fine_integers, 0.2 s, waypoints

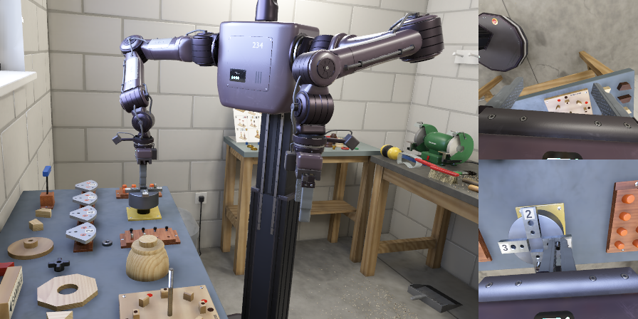R 276 -310 110, 0 0 -100, -58 -81 -1, 7. L 439 380 253, 0 0 -100, 84 54 1, 110. Base. Camera 1192 745 552, -79 -56 -25, -59 80 7
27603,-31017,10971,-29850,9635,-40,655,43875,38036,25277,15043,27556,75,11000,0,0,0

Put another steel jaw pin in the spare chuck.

27586,-31072,10819,-29853,9651,-20,2055,43905,38007,25282,15043,27557,66,11000,7,2,2
